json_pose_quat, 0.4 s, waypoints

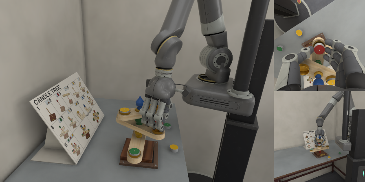R 196 356 191, 1 5 -100, 20 98 5, 35, tips 0 -30 176, 30 26 178, 0 28 178, -30 26 178. Base. Camera -5 968 544, 41 -85 -34, -90 -44 3
{"arm": {"position": [0.196, 0.356, 0.191], "rotation": [0.004, 0.099, 0.995, 0.024], "gripper": 0.035, "thumb": [0.000, -0.030, 0.176], "index": [0.030, 0.026, 0.178], "middle": [0.000, 0.028, 0.178], "ring": [-0.030, 0.026, 0.178]}, "base": [0.000, 0.000, 0.000]}

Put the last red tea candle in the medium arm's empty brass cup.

{"arm": {"position": [0.195, 0.355, 0.187], "rotation": [0.003, 0.099, 0.995, 0.025], "gripper": 0.031, "thumb": [0.000, -0.029, 0.176], "index": [0.030, 0.025, 0.178], "middle": [0.000, 0.026, 0.177]}}
